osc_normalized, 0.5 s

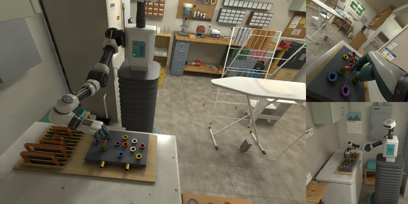R 593 -104 100, 1 38 -92, 0 92 38, 0, tips 15 40 124, 24 53 126, 6 56 126, -10 41 66, -22 39 59. Base. Camera 1041 118 695, -79 1 -61, -5 100 8

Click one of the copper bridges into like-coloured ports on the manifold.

[-0.013, -0.003, -0.067, 0.001, 0.003, 0.005, 1.00, 0.000, 0.000, 0.000, 0.000, 0.000, 0.000, 0.000, 0.000, 0.000, 0.000, 0.000, -0.014, 0.005, 0.000, -0.007, 0.000, 0.000, 0.000]
